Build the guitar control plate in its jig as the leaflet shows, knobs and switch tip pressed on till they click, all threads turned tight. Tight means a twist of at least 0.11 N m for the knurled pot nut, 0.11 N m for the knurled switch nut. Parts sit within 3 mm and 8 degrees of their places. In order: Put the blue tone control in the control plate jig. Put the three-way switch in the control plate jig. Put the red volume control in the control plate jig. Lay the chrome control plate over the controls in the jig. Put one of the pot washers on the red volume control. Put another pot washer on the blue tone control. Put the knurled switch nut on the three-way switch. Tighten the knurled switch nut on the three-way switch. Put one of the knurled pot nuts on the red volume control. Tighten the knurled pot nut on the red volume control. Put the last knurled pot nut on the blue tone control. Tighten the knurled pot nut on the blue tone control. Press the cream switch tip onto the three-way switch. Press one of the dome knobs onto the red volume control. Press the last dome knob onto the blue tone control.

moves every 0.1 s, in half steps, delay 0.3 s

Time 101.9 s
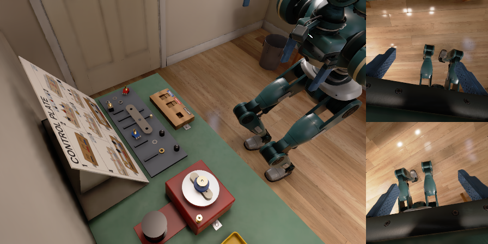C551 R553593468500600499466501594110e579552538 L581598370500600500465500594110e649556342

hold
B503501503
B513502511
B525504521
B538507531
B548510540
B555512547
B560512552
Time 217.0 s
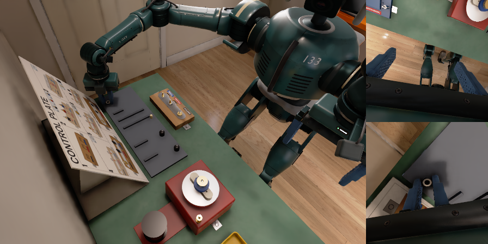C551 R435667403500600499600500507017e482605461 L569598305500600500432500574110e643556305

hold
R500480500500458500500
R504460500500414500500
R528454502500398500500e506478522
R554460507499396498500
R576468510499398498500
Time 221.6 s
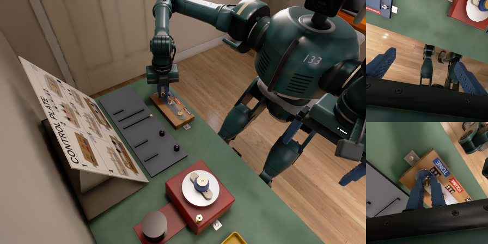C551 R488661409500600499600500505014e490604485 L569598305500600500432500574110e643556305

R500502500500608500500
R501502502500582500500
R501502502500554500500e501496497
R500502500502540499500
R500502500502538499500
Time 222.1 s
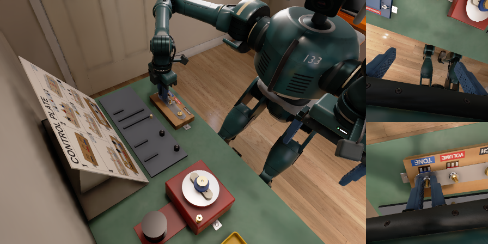C551 R488661409500600499558499418014e490604485 L569598305500600500432500574110e643556305

R500502500500536500500
R500502500500542500500
R501502502500568500500
R501502502500596500500
R501502502500608500500e501496497
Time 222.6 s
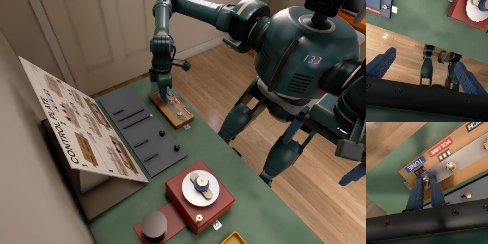C551 R488661409500600499523499403014e490604485 L569598305500600500432500574110e643556305

R502502499502610499500
R502502499502612499500
R502502499500606500500
R502502499500566500500
R502502499499524498500
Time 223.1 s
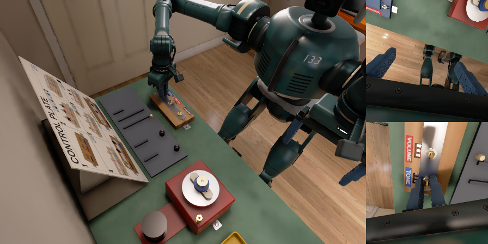C551 R488661409500600500438500421014e490603485 L569598305500600500432500574110e643556305

R502502499499504498500
hold
R500500500500500500500
hold
hold
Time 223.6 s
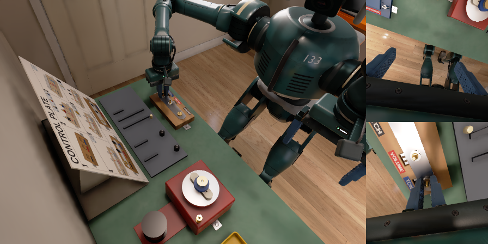C551 R488661409500600500412500452014e490604485 L569598305500600500432500574110e643556305

hold
R500500500500500500510
R500500500500500500507
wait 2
R500500500500496500500
R500500500500464500500
R502500499500424500500
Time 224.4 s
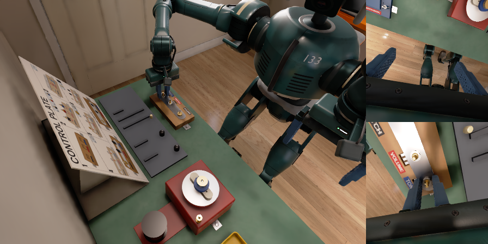C551 R488661409500600500412500452021e490604485 L569598305500600500432500574110e643556305

R502500499500400500500
R499500498500394500500
R499500498500392500500
R500500500500394500500e502492499
R500500500500394500500
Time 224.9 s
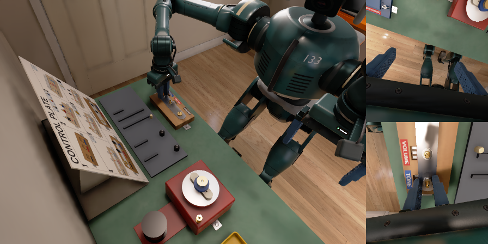C551 R488661409500600500443500418021e490604485 L569598305500600500432500574110e643556305

R500498500500394500500
R500500500502394499500
R500500500502394499500
R500500500500394500500
R500500500500394500500
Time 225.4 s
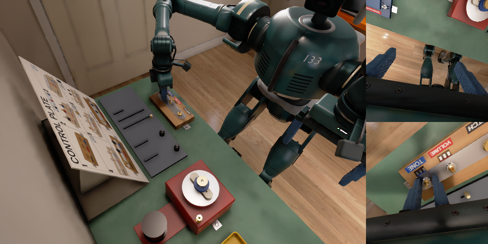C551 R488661409500600499537499407021e490604485 L569598305500600500432500574110e643556305

R500500500500394500500
R500500500499394498500e502496499
R500500500499394498500
R500500500500394500500
R500500500500394500500
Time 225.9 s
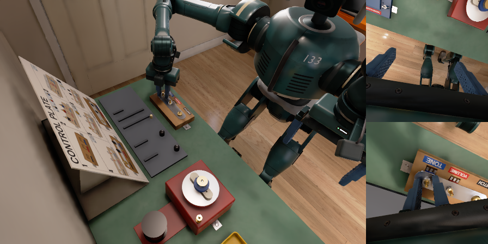C551 R488661409500600500598500479021e489605484 L569598305500600500432500574110e643556305

R500500500500394500500
R500500500500394500500e502496504
R500500500500394500500
R500500500500394500500
R500500500500394500500
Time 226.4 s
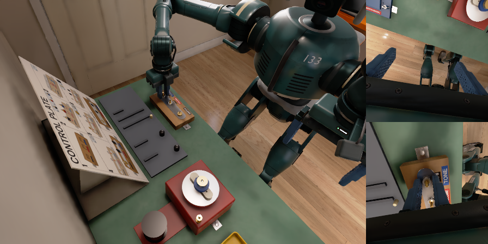C551 R488661409500600499572500570021e490605485 L569598305500600500432500574110e643556305

R500500500500394500500
R500500500502396499500
R500500500502430499500
R500500500500470500500e501496502
hold
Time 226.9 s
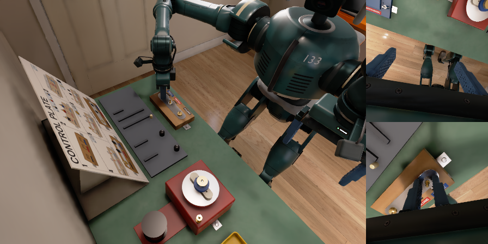C551 R488661409500600499482501598021e490605485 L569598305500600500432500574110e643556305

R500500500500500500479
hold
hold
hold
R500500500500504500500
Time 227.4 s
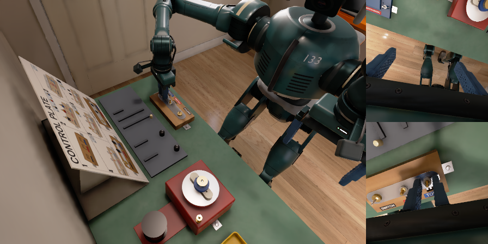C551 R488661409500600499452501588019e490604485 L569598305500600500432500574110e643556305

R500500500500536500500
R500500500500576500500
R500500500500600500500
R500500500500606500500e502492499
R500500500500606500500
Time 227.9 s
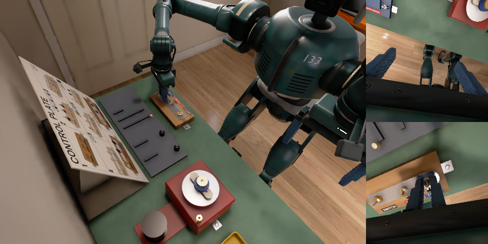C551 R488661409501600499461501592014e490604485 L569598305500600500432500574110e643556305

R500500500500606500500
R500500500500606500500
R500500500501606502500
R500500500501606502500
R501500497498606501500
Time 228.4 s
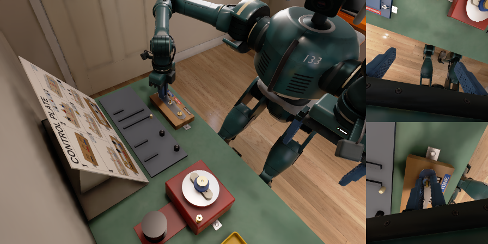C551 R488661409501600499553500585014e490604485 L569598305500600500432500574110e643556305

R502500499498606501500
R500500500500606500500e501496502
R500500500500606500500
R500500500500606500500
R500500500500606500500
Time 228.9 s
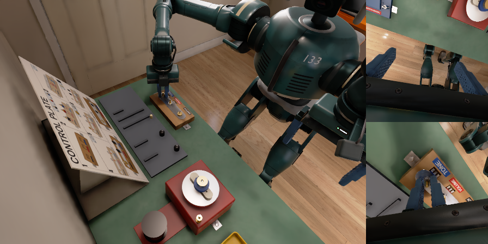C551 R488661409500600499600500504014e490605485 L569598305500600500432500574110e643556305

R500500500500606500500
R502500499500606500500e500496500
R502500499500608500500
R502500499500606500500
R500500500500606500500
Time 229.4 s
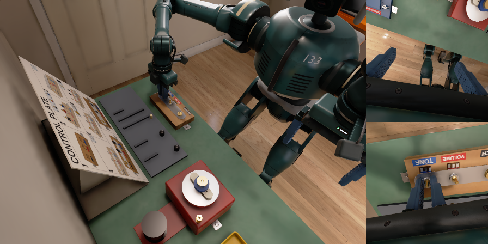C551 R488661409500600500559500419014e490605485 L569598305500600500432500574110e643556305

R500500500500606500500
R500500500500606500500e502496499
R500500500500606500500
R499500498500604500500
R499500498500572500500
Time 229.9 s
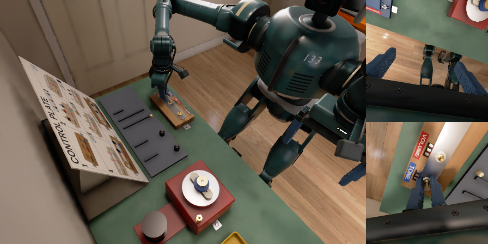C551 R488661409500600500465500406014e490605485 L569598305500600500432500574110e643555305

R502500499500530500500
hold
hold
R500500500500498500510
R500500500500498500507
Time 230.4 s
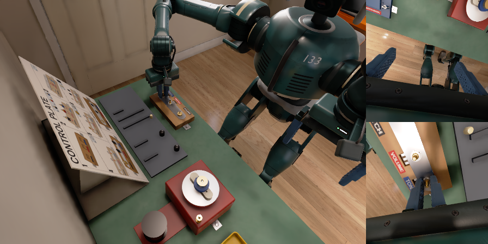C551 R488661409501600500412500452014e489604485 L569598305500600500432500574110e643556305

hold
hold
R500500500500498500500
R500500500500466500500
R500500500500424500500
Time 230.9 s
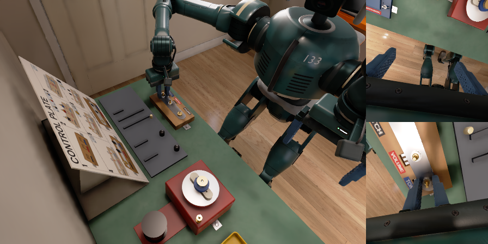C551 R488661409500600500412500452021e489604485 L569598305500600500432500574110e643556305

R500500500500400500500e501494497
R500500500500394500500
R500500500499392498500
R500500500500392500500
R500500500500394500500
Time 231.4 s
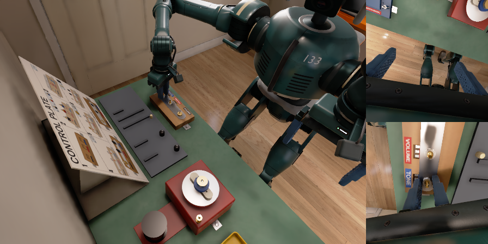C551 R488661409500600500451500413021e489604485 L569598305500600500432500574110e643556305

R500500500500394500500
R500500500500394500500e501496497
R500500500500394500500
R500500500500394500500
R500500500500394500500
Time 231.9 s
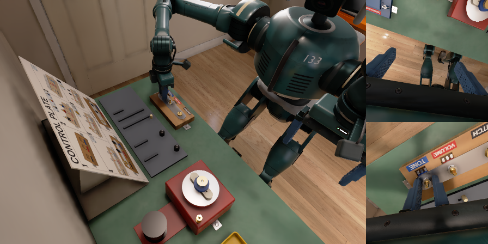C551 R488662409500600500546500411021e490605485 L569598305500600500432500574110e643556305

R500500500500394500500
R500500500500394500500e501496497
R500500500500394500500
R500500500500394500500
R500500500500394500500
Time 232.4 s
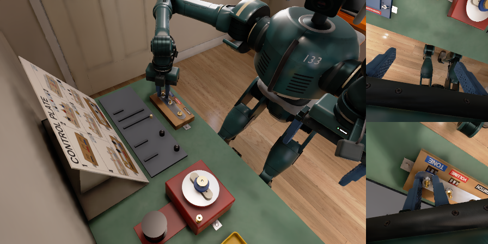C551 R488662409500600499599500489021e490605485 L569598305500600500432500574110e643556305

R500500500500394500500
R500500500502394499500
R500500500502394499500e500496500
R500500500500394500500
R500500500500394500500
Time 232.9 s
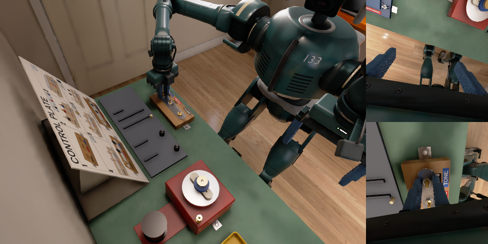C551 R488662409500600499565501576021e490605485 L569598305500600500432500574110e643556305

R500500500500394500500
R500500500500396500500
R500500500500428500500
hold
hold
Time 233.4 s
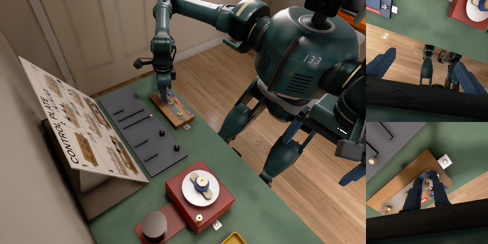C551 R488661409500600499473501596021e490605485 L569598305500600500432500574110e643556305

R500500500500500500479
hold
hold
hold
R500500500500504500500e501492497
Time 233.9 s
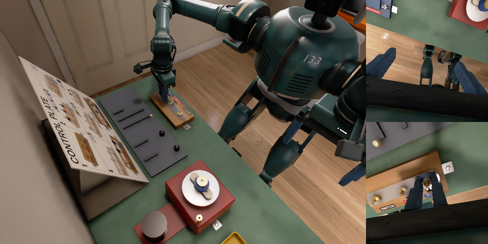C551 R488662409500600499452501588015e490605485 L569598305500600500432500574110e643556305

R500500500500536500500
R500500500500576500500
R500500500500600500500
R500500500500606500500
R500500500500606500500
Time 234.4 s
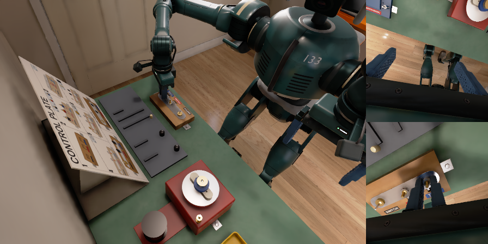C551 R488662409500600499469501595014e490604485 L569598305500600500432500574110e643556305

R500500500500606500500e501496502
R500500500500606500500
R499500498500606500500
R499500498500606500500
R502500499498606501500
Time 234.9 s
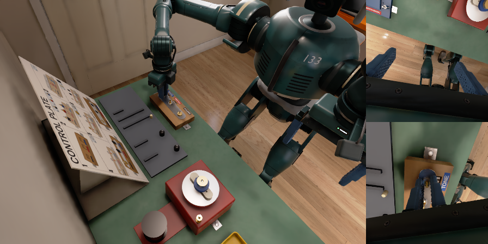C551 R488662409500600499561500579014e490604485 L569598305500600500432500574110e643556305

R502500499498606501500e502496499
R500500500500606500500
R500500500500606500500
R500500500500606500500
R500500500500606500500
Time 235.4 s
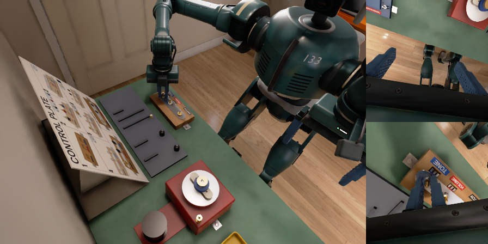C551 R488662409500600499600500494014e490604485 L569598305500600500432500574110e643556305

R500500500500606500500e501494497
R500500500500608500500
R500500500500608500500
R500500500500606500500
R500500500500604500500
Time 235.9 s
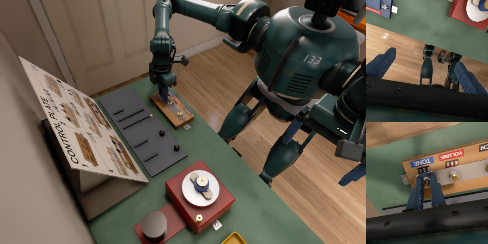C551 R488662409500600500550500414014e490604485 L569599305500600500432500574110e643556305

R500500500500606500500
R500500500500606500500
R500500500501606502500e500496500
R502500499500602500500
R502500499500570500500
